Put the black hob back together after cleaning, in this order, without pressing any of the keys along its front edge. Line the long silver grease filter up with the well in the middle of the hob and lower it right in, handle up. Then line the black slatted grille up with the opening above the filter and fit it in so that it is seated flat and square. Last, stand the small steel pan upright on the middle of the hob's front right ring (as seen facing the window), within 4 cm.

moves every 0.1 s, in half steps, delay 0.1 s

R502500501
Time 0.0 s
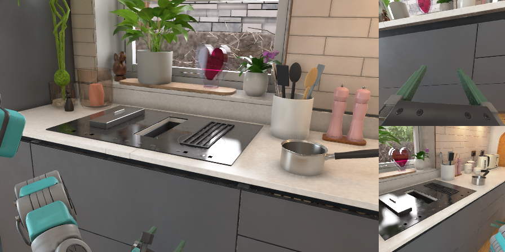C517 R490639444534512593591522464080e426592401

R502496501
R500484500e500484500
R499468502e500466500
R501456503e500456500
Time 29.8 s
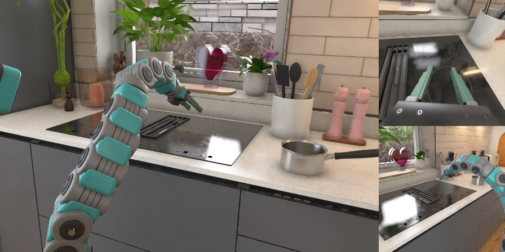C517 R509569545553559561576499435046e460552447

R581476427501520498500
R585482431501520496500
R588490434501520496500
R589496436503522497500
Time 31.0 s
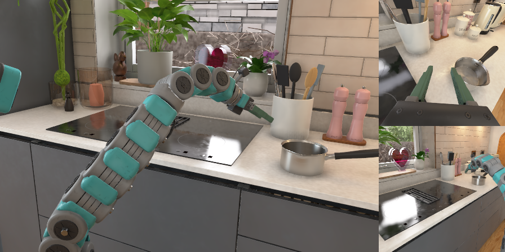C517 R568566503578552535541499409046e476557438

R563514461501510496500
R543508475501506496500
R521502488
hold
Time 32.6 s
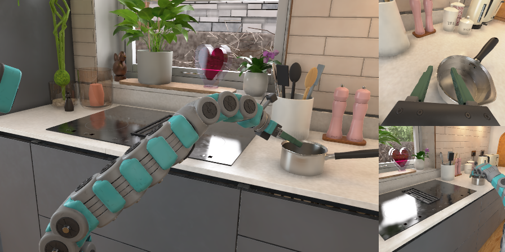C517 R589584496582550528533500406046e488568438

R502510501
hold
R498496499
R498496499500500500460
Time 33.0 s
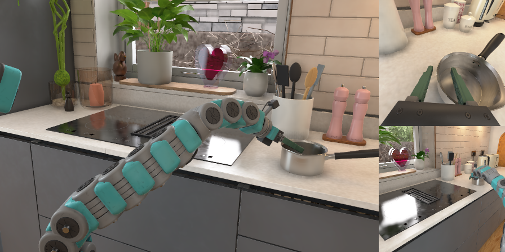C517 R591588497582550529533500406046e490570438

R498498499500500500460
R498498499500500500460
hold
R498498499500500500460
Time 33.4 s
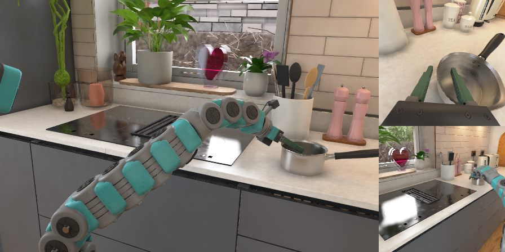C517 R591588497582550529533500406042e490570438

R498498499500500500467
hold
hold
hold
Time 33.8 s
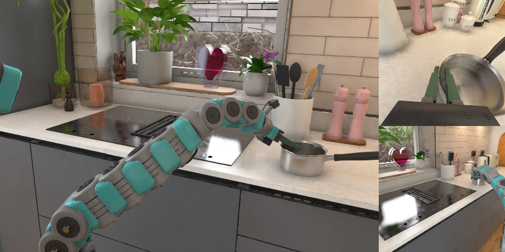C517 R591588497582550528533500406013e490570438

hold
hold
hold
R492482497496500499500
R485464495490500498500
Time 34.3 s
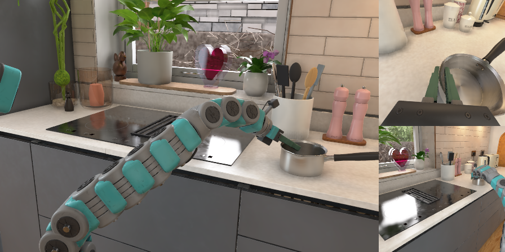C517 R591588497582551528533498406012e490570439

R477452494486500497500
R473444492484500496500
R452446510485496495500
R429460532489494496500
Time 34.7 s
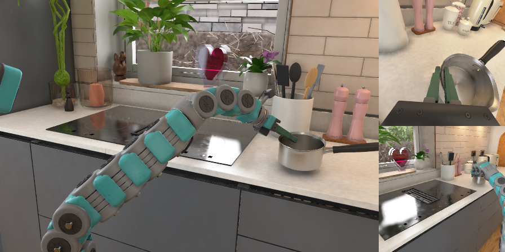C517 R587580496582553523534489407009e485564443

R415472546492492497500
R412482555496490499500
R411488557498490499500
R409488557498490499500e458482504
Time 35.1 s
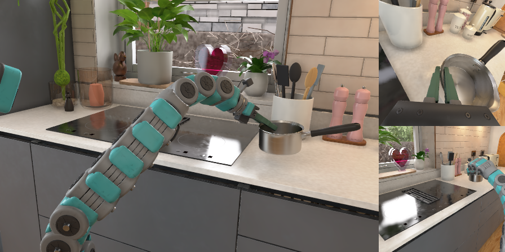C517 R570574505581552525538484409009e477559444

R411490559498488499500e456480510
R411492564498488499500
R414494562500488500500
R413494564499488497500
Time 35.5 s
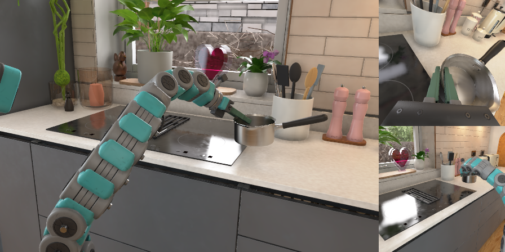C517 R551573518579553531545484412009e468555446

R413498564499488497500
R412500568498488499500
R416500568498488499500
R418502568499490497500
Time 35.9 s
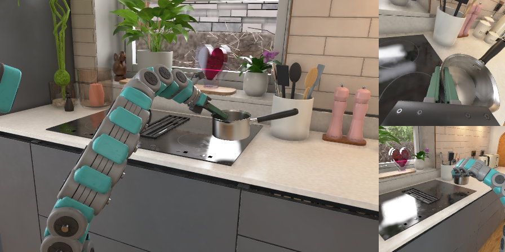C517 R532573533576553537552484416009e460553451

R420504563501490498500
R426502558501490498500
R444500544499492497500
R461500531498494499500
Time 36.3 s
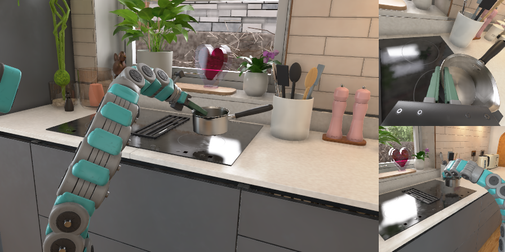C517 R515574547574552543558484420009e452553459

R482498515
R495498502499498497500
hold
hold
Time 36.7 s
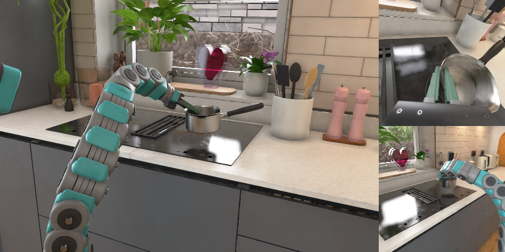C517 R509575552572552545560484422009e449553462

hold
hold
R501510498498500499500
R502524501496500501500
